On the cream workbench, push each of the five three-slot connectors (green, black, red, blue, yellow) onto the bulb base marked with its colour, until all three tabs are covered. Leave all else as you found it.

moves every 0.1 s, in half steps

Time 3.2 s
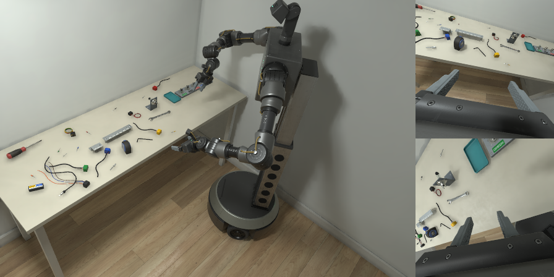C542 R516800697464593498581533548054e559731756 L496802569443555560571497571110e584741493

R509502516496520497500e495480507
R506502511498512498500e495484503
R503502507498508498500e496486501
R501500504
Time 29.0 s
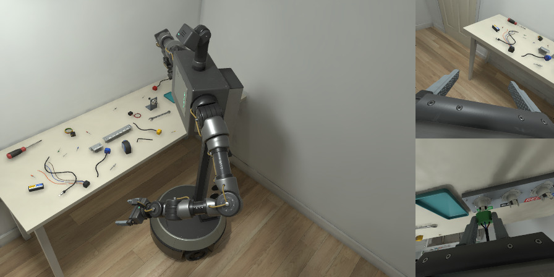C542 R489835752549575456567501575031e455731730 L437820463420555524527497596110e551758440

R500506500
R500506500
R500506500
R500508500e506504501
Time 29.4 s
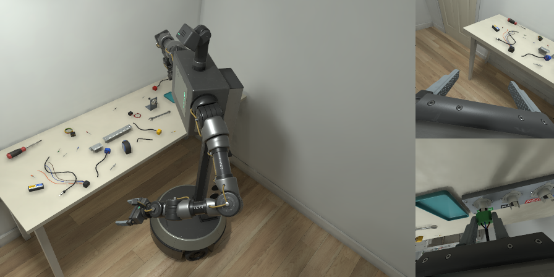C542 R489836752549575456567500575031e456733730 L437820463420555524527497596110e551758440

R500508500e506504501
R498506500e502504500
Re500500498
hold
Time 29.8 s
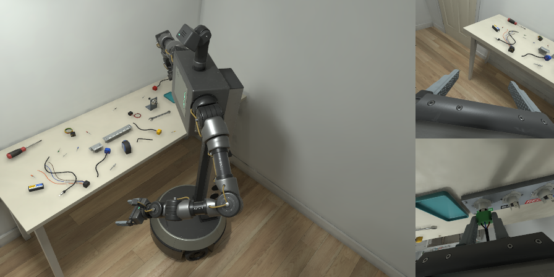C542 R489837752549575456567500575031e457733730 L437820463420555524527497596110e551758440

hold
R498512500
R498518500
R498522500
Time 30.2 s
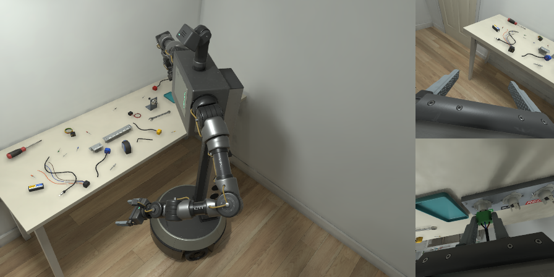C542 R489837752549575456567500574031e457734730 L437820462420555524527496596110e551758440

R498522500
R498512500
R498504500502500502510
R498502500500500502506
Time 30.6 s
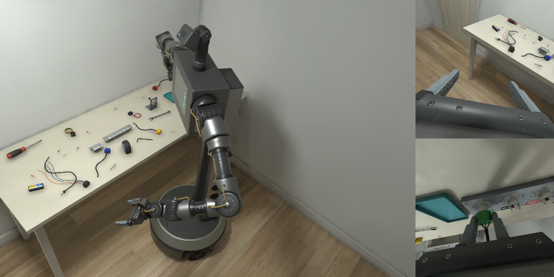C542 R489838752549575456567500575039e457734730 L437820463420555524527497596110e551758440

hold
hold
R500494498502500500500
R500484498
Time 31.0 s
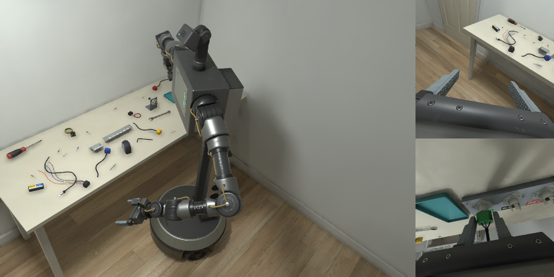C542 R489837752549575456567500575037e457734730 L437820463420555524527497596110e551758440

R502474498502500502500
R502470498
R503474496502500500500
R503484496502500500500
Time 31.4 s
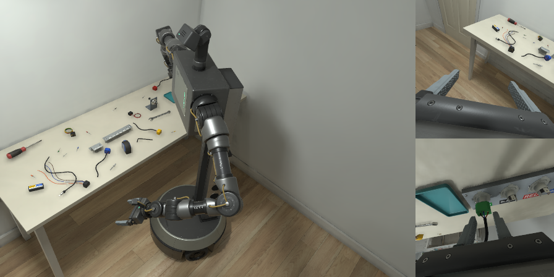C542 R489832751548577457567500575037e456726732 L437820463420555524527497596110e551758440

hold
hold
R498502502500500500486
hold
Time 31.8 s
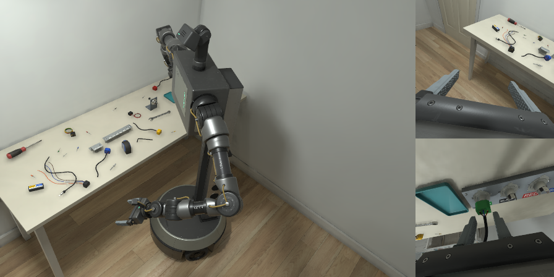C542 R489831752548577457567500575037e457725732 L437820463420555524527497596110e551758440

R500500500
hold
hold
R500506500
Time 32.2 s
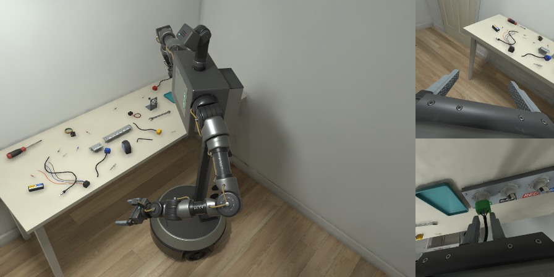C542 R489831751548577457567500575023e457725732 L437820463420555524527497596110e551758440

R500514500
R500518500
R502518500
R500524500
